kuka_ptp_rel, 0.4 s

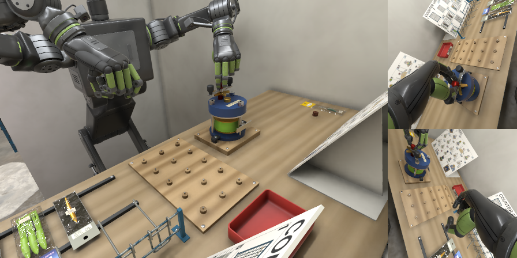R joints 123 56 -106 111 -78 59 -164, 464 -171 233, -1 0 -100, 77 64 0, 13, tips 18 27 106, 18 67 108, 6 43 74, -10 40 66, -22 39 60. L joints 119 56 -109 116 94 -54 19, 458 160 184, 0 2 -100, -75 66 1, 11, tips 17 -34 124, 24 -61 125, 6 -60 124, -10 -40 59, -21 -40 53. Torso joints 358. Base. Camera 920 -343 408, -67 55 -49, 66 75 -7

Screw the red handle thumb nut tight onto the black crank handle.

R: PTP_REL {A1 -0.04, A2 -0.05, A3 -0.01, A4 -0.09, A5 0.02, A6 -0.01, A7 -0.05}
R: GRIP(13.6)
L: PTP_REL {A1 -11.43, A2 -4.25, A3 10.86, A4 -16.68, A5 26.72, A6 -12.47, A7 -55.42}
L: GRIP(0.0)
L: SET_thumb({thumb_x -1.2, thumb_y -0.5, thumb_z 0.1})
L: SET_ring({ring_x 0.0, ring_y -0.8, ring_z -1.5})
L: SET_little({little_x -0.3, little_y -1.0, little_z -1.1})
